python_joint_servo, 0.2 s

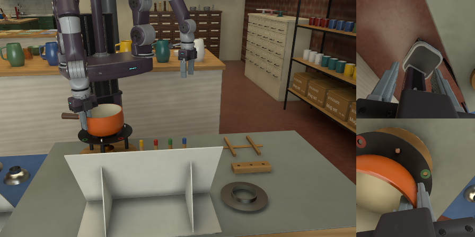R joints 15 26 34 103 6 18 -26, 387 -265 179, -1 4 -100, 9 -99 -4, 9. L joints 20 -3 36 117 0 30 3, 319 281 290, -1 0 -100, 38 -93 0, 60. Torso joints 817. Base. Camera 1452 -599 645, -75 54 -38, 59 81 -1
right.servo_j([0.254, 0.452, 0.601, 1.789, 0.113, 0.318, -0.456])
right.gripper.move(0.009)
left.servo_j([0.344, -0.045, 0.635, 2.034, -0.007, 0.523, 0.050])
left.gripper.move(0.060)
torso.move(0.817)
base.move(0.000, 0.000, 0.000)

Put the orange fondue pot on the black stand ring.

right.servo_j([0.265, 0.477, 0.614, 1.767, 0.181, 0.321, -0.535])
right.gripper.move(0.000)
left.servo_j([0.346, -0.046, 0.636, 2.035, -0.007, 0.521, 0.047])
